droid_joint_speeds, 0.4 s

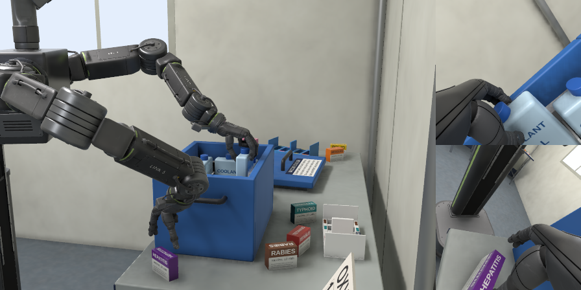R joints 84 58 -117 92 127 -64 -109, 407 -259 96, 0 0 -100, -56 83 0, 81, tips 12 -10 103, 20 89 104, 6 89 105, -8 33 55, -18 32 50. L joints 101 15 -124 88 33 -39 97, 637 -18 226, 29 -11 -95, -90 31 -31, 30, tips 12 -16 104, 20 -59 105, 5 -59 105, -8 -36 47, -19 -36 42. Torso joints 700. Base. Camera 443 -1349 580, 8 97 -23, 100 -9 0

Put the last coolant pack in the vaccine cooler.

[0.00, 0.00, 0.00, 0.00, 0.00, 0.00, 0.00, 0.00, 0.000, 0.000, 0.000, 0.000, 0.000, 0.000, 0.000, 0.000, 0.000, 0.000, 0.000, 0.000, 0.000, 0.000, 0.000, -0.27, -0.03, 0.03, -0.15, -0.27, 0.01, 0.09, 0.81, 0.000, 0.000, 0.000, 0.000, 0.000, 0.000, 0.000, 0.000, 0.000, 0.000, 0.000, 0.000, 0.000, 0.000, 0.000, 0.000, 0.000, 0.000, 0.000]
